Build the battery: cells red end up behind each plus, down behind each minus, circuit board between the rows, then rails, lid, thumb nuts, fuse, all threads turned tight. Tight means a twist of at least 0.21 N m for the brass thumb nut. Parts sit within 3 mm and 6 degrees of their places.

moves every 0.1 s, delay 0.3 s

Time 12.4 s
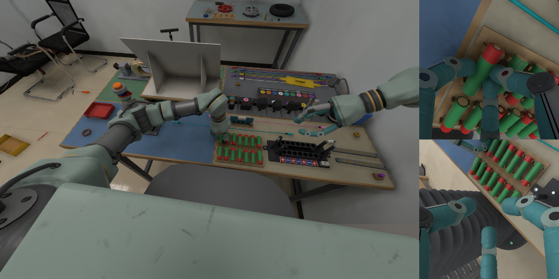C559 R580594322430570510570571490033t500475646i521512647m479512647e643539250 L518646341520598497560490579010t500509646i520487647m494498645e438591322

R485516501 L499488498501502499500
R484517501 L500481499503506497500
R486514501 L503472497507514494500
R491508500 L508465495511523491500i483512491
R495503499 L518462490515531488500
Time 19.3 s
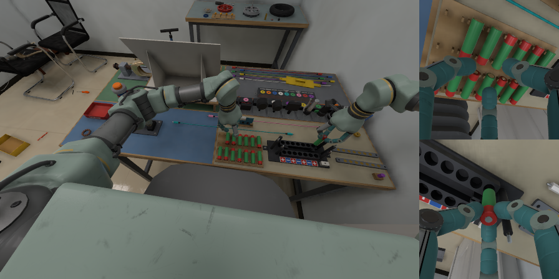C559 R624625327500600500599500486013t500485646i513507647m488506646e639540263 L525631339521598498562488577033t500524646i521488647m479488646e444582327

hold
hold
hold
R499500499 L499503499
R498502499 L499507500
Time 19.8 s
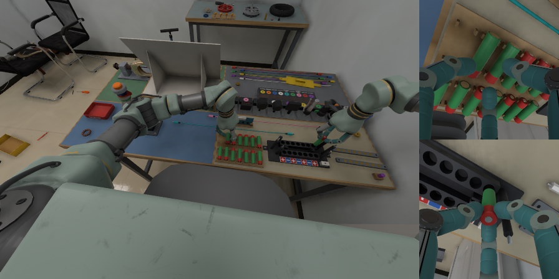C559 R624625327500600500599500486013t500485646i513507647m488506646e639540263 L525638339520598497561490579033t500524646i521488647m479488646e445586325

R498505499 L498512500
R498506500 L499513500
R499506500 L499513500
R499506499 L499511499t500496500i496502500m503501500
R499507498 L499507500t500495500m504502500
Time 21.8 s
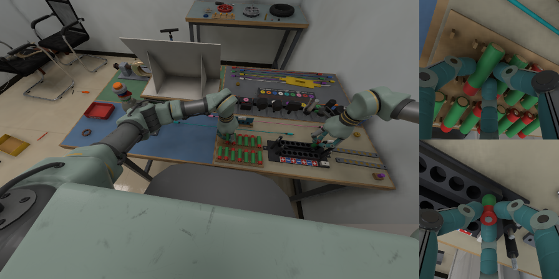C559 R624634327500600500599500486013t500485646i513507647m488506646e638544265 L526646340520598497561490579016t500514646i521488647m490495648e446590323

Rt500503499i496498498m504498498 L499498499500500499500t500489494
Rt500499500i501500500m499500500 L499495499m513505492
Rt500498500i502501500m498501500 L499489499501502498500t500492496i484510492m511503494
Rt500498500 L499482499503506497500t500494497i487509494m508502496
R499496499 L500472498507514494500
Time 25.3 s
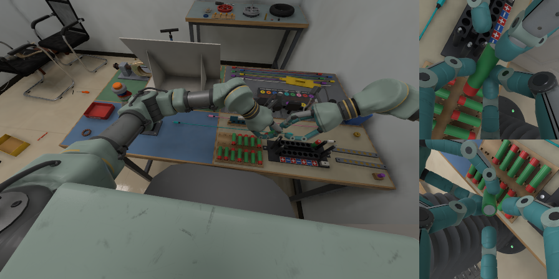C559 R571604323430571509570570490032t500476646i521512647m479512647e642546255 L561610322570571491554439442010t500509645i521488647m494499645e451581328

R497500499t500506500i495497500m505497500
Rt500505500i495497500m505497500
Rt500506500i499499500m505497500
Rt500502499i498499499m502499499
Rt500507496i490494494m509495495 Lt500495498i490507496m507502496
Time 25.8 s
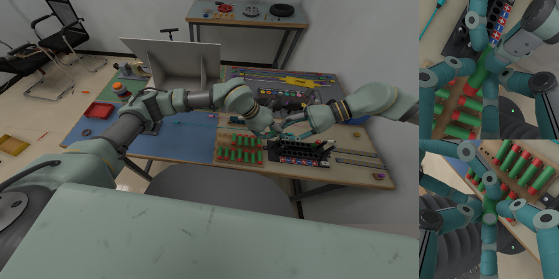C559 R569605323430571509570570489017t500484647i515509647m486508647e641546257 L561610322570571491554439442010t500509645i521488647m494498645e451581327

Rt500512493i483490490m514491490 Lt500498499i497502499m502501499
Ri483490490m515491491 Lt500501500i501500500m499500500
Ri484490491 Lt500502500i502499500m498499500
Rm514492492 Lt500503500i502498500m497498500
Lt500504500i503498500m496497500
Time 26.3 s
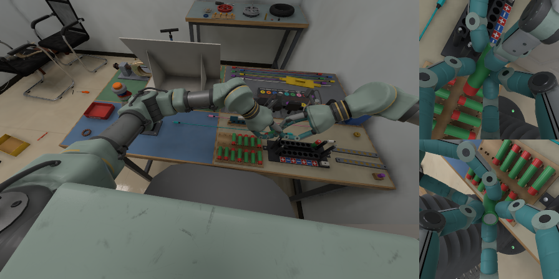C559 R569605323430571509570570490013t500486646i513508647m488507646e641546257 L561610322570571491554439442012t500510646i522487647m493499645e451581327

Lt500513500i506496499m487491501
Li504498499
Lt500511501i500500499m491493501
Rt500512494 Lt500508502i497502500
Rt500514493i482488489m516491490 Li495504500
Rt500511494i485490491m513492492 Lt500504501i495503500
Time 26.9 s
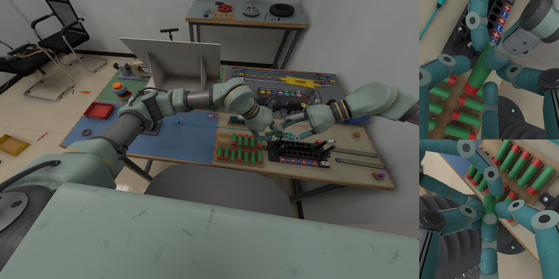C559 R569605323430571509570570490013t500486646i513508647m489507646e641546257 L561610322570571491554439442032t500521645i527484647m482491646e451581327

Rt500513494i483489490m515491491 Lt500503501
Rt500515493i481488488m517490490
Rt500516491i479487486m518489488 Li499501500m499499500
hold
R498499499500500499500 L499498499t500501501i499501500
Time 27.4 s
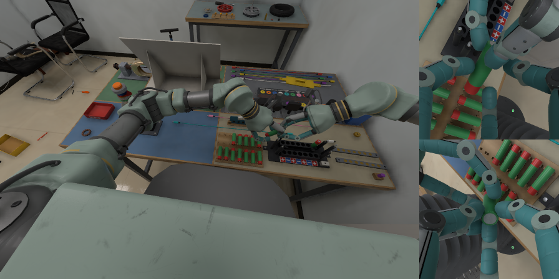C559 R569605323430571509570570490012t500486646i513508647m489507646e641546257 L561610321570571490554439442034t500526646i522487647m479489646e451581327

R500499499t500516492i479487487 L497496500
R503499499500500497500 L493493500
R515501501499500492500t500513494i482488489m515490491 L488491502498496502500
R528503503499500486500t500511495i485490491m513493493 L483492503495491504500t500499500
R544505505498500478500 L479499507491482507500t500498499
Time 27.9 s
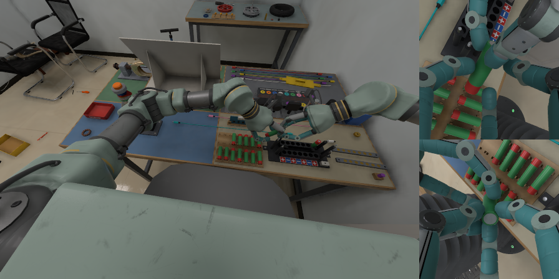C559 R569605323431572509571570490012t500486646i513508647m489507646e641546257 L561609322570571490554439442035t500526647i522487647m479488646e451581328

R556508506497500472500t500512494 L477507510487473510500
R563508507496500468500t500513494i484489491m514492492 L476514512484466513500
R564509507496500467500t500514493i482488489m516491490e492479516 L476517513482463515500
R562511507496500469500t500516491i480487487m518490488e491482518 L476519514481461516500
R557514506496500471500i479487486m519489488e491487518 L477519515480461516500
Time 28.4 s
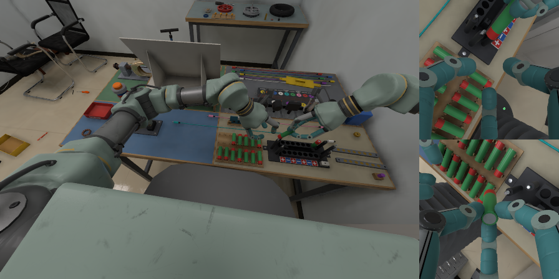C559 R584608325450587506586550488013t500486647i513508647m488507646e641542257 L554608325566575497568439460033t500525647i521488647m478488646e446579328

R544520503497500478500e493496515 L477519515481461516500
R531524501498500485500i479486486 L478519515481461515500
R518526499t500514493i482488489m516491491 L478519514482461515500
R509524499t500511495i485489491m513493493 L479521514482463515500
R503516499 L482524512485470513500
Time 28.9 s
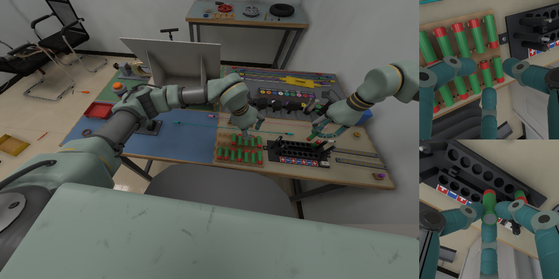C559 R614617327496600500599504486012t500486646i513508647m489507646e638535264 L542619332541591505585459533033t500525646i521488647m478488646e448578329

R500508499 L486527508489478509500
R500502499 L491529504494487505500
L495528501e504519492
L498521500
L499512499500500500500
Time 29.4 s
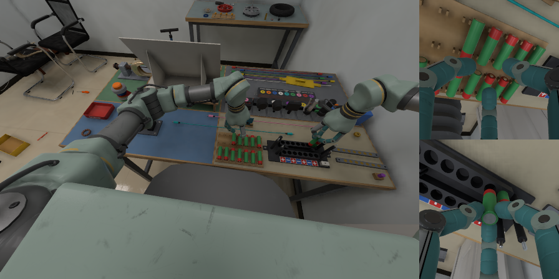C559 R618625327499600499599501486013t500486647i513508647m488507646e637539265 L533630338522598498563488577033t500525646i521488647m478488646e451581327

L499504500
hold
L499499499
R498498499
hold
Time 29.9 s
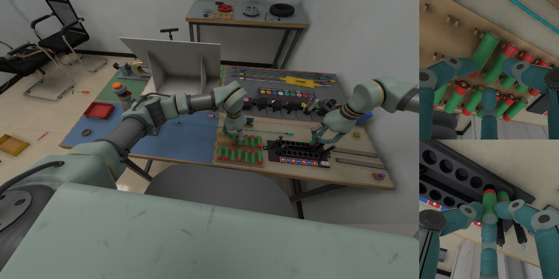C559 R618626327499600500599500486013t500486647i513508647m488507646e638539265 L532638338520598497561490579033t500525646i521488647m478488646e452585326

L499499499
R498499500 L499502499
R498501501 L498507499
R498503501 L498512499
R498505501 L498514500
R498506500 L498513500500499500500e502502499
R498507499 L499510500t500496500i496502500m503502500e502499500
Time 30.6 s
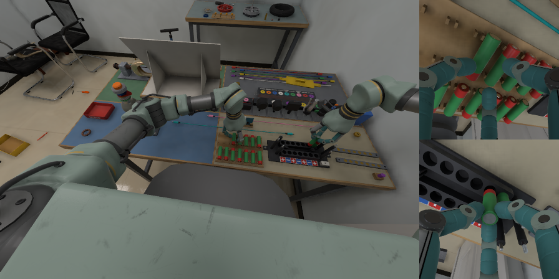C559 R618626328499600500599500486013t500486647i513508647m488507646e637539266 L532640338520598497561490579033t500525646i521488647m478488646e452586325

R499507498 L499506499t500495500i495503500m504502500e502498501
R499508498 L500504499
R499508498 Lt500495500i495503500m504502500
R499508498 L501500499t500495500i500500499m504502500
R499505499 Lt500495500
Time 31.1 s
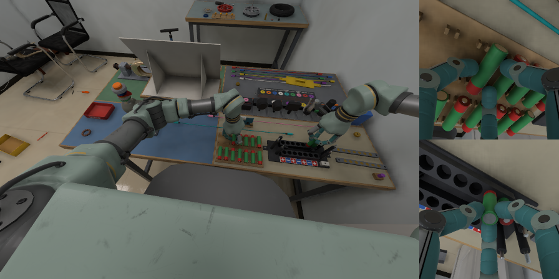C559 R618630328499600500599500486013t500486647i513508647m488507646e637541267 L532646339520598497560490579026t500521647i518490647m482489646e452587324

R499503499 L501500499t500494500m504503500
L501500499t500494499m504503500
Rt501512494i486489491 Lt500494499i499501500m504503500
Lt500494499i500501500m504503500
L500500499t500494500m504503500
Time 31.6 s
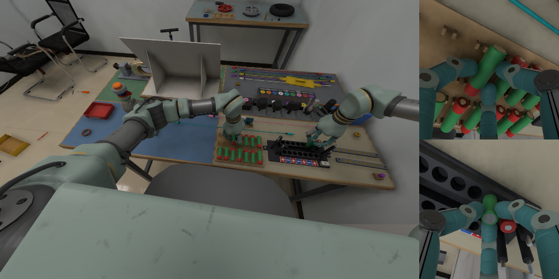C559 R618633328499600500599500486013t500486647i513508647m488507646e637543267 L533646339520598497560490579020t500515647i520488647m486491647e452587325

Lt500494500m505504500
Lt500493499m505504499
L499501499t500493498m506504499
Lt500494498i499501499m506504499
Li496503499m504502498
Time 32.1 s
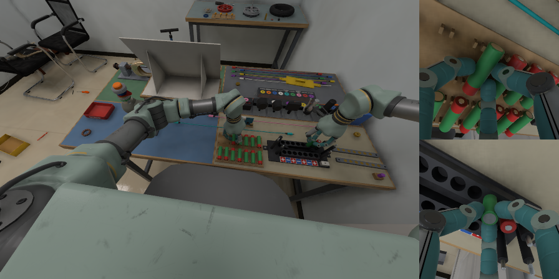C559 R618633328499600500599500486013t500486647i513508647m488507646e637543268 L533646339520598497560490579015t500510648i522487647m490494648e453587325

Rt501509496i489491494m510495495 Lt500491495i490507496m509505494
Rt500503498i496497498m503498498 L498499499t500486492i483510492m515508489
Rt500499500i501500500m499500500 L498496499t500485491i481512491m516509488
Rt500498500i502501500m498501500 L498490499499498499500
Rt500497500i503502500m497502500 L497483499497494498500m515508490
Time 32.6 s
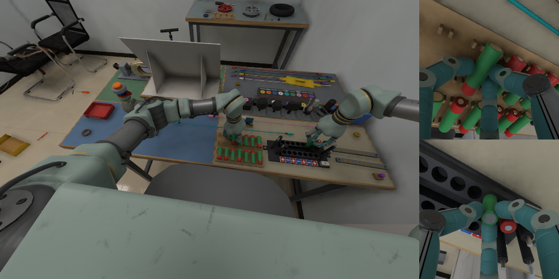C559 R618633328499600500599500486013t500485647i513508647m488507646e637543268 L533646339520598497560490579011t500508647i522487647m493497646e453587325

R499496499 L499474499492486496500i482512491
R498492499t500497500i503502500m497502500 L501467498487477494500
R497482499t500494500i505503500m494504500 L508464495482469493500
R493472498501500502500 L516464492479464491500
R483462497501500507500 L525467488477462490500
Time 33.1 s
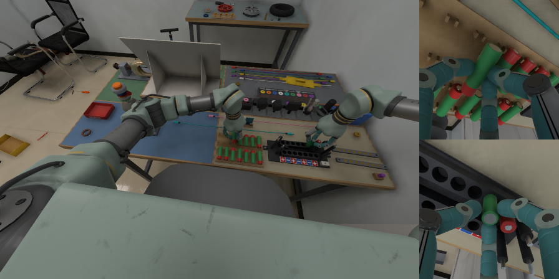C559 R618633328499600500599500486021t500481647i517510647m485509646e637542267 L534638338525596492547495588009t500506646i521486647m494497645e451586325

R473456495502500514500 L529469486477461490500
R461454493503500522500 L532471485477461491500e520525484
R453454490504500528500m499500500 L532471484477461491500e522528481
R448456488504500532500 L533471484477461490500e520524482
R448458488504500534500 L531472485478462490500e515518486
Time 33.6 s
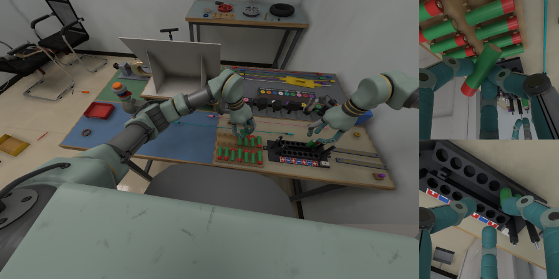C559 R609616327484599502598516486032t500476647i521512647m479512646e639538261 L545623334547586481491526596009t500506646i521486647m494497645e454593321

R449462490504500532500 L527475487481466491500e512511490
R451470491504500529500 L522480488484473493500e510508492
R457484494503500521500 L513487492490483496500e506503496
R465499497502500514500 L506492496495491498500e503499500
R474510499501500507500 L501497498498497499500e500498501
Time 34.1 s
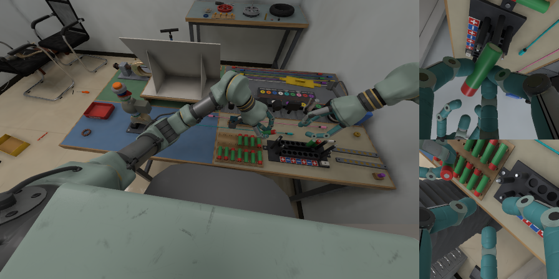C559 R584598323440579508578561489033t500476647i521512647m479512647e643541252 L560611328568573488450557565009t500506646i521486647m494497645e461601315

R482512500
R490508500 L499499499
hold
hold
hold
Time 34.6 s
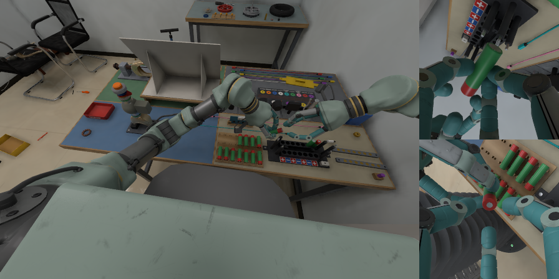C559 R573600322430571510570571490033t500476647i521512647m479512647e643544253 L562610327570571490446561558009t500506646i521486647m494497645e461601315

R497501499
R493504500
R490507500
R488509501t500505500i495497500m504498500
R489508500t500506500
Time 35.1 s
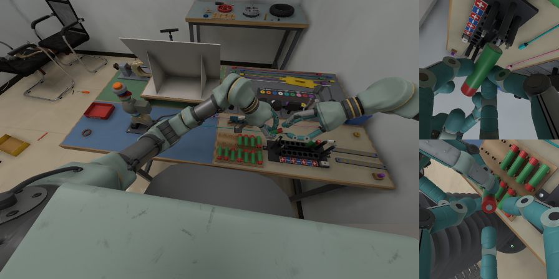C559 R572602322430571510570571490033t500476647i521512647m479512647e642545254 L562610327570571490446561558009t500506646i521486647m494497645e461601315

R491506500500500500500i495497499m504498500
Rt500506500i494497499m504498500
R497500499t500506500i495497500m504498500
Rt500506500m504498500
Rt500501500i500499500m504497500
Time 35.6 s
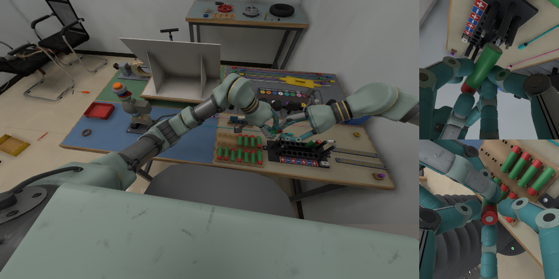C559 R569606323430571509570571490021t500482647i516509647m483510647e641546257 L562610327570571490446561558009t500506646i521486647m494497645e461601315

R499499499i500500499m504497500
Rt500506498i493496497m504497498 Lm514508491
Rt500512495i486492493m511494494 Lt500494495i486509493m507504494
Rt500515493i483490491m514493491 Lt500508499i494505498m494497499
Lt500517500i499502500m486491501
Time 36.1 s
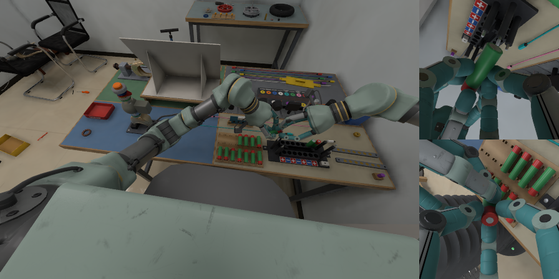C559 R569606323430571510570571490015t500485647i514508647m486507647e641546257 L562610327570571490446561558009t500506646i521487647m494497645e461601315

Lt500517501i500501500m485490502
Rt500512494m513492492 Lt500515501
Rt500513493i483489490m514491491 Lt500505500m492495501
Ri483488490m515491491 Li499501499m495497501
Lt500498500
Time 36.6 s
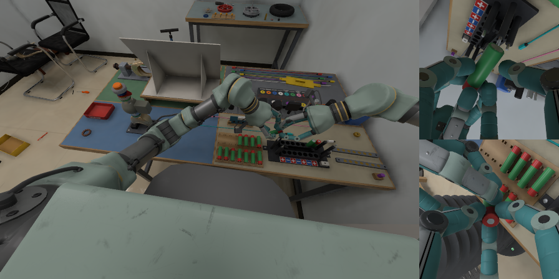C559 R569606323430571510570571490013t500487647i513508647m487508646e641546257 L562610327570571490446561558031t500524647i522487647m482490646e461601315

Li498502499
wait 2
Li497503499m500499501
hold
L499498499m501499501
R500498499 L497496499
R503499499499500498500 L494494500
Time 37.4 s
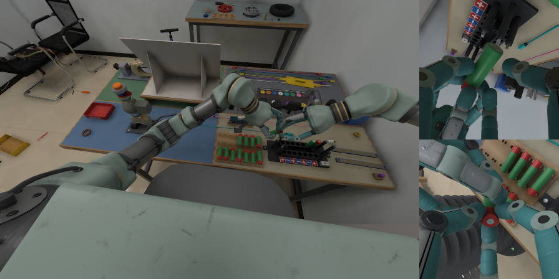C559 R569606323430571510570571490012t500487647i513508647m487507646e641546257 L562610327570571490446561558035t500524646i522487647m477488647e461601315

R513501501499500492500i484488490m516492490 L489492501502503501500i497502499m502498500
R526503503498500484500 L484492503505508502500m501500499
R542506506497499475500t500512494i486489491m514493492e495479511 L482498505511517504500i501499500m501501499
R554509508495500468500e492475517 L481505507515526506500
R561510510495500464500t500513493i484489490m515493491e490474520 L482513509519533508500
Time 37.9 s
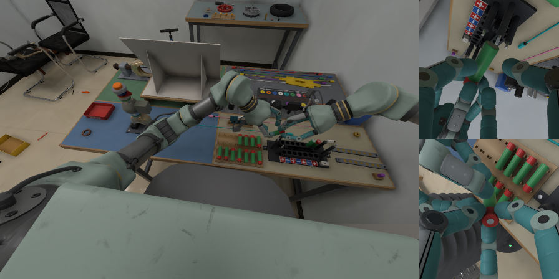C559 R572606323434575509574567489012t500487647i513508647m487507646e641546257 L560608327569571489447560560032t500524646i520489646m478486647e460600316

R563511510495500463500t500514492i482488489m517492490e488476522 L483516510521537509500
R557514508496500467500t500516491i481487487m519490488 L484519509523539510500
R547518505497500472500t500517491i480486487 L483519509523540510500
R533523502498500482500e494507515 L483518509523540510500
R520527500499500490500t500516491e497516511 L483518508523539509500
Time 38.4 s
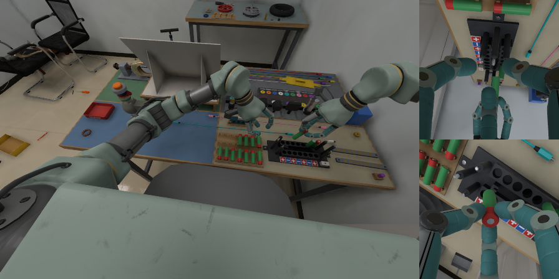C559 R602613328483598502598517486012t500488646i513508647m487508646e638534264 L551614331551584481482532593032t500524646i521488646m479488646e456586325

R510526499499500496500t500512494i485489491m514493492 L484519507523539509500
R505520499 L484521507522537509500
R501510499 L486523506518531508500
Rt500512494 L489526504514524506500
L493529502508514503500
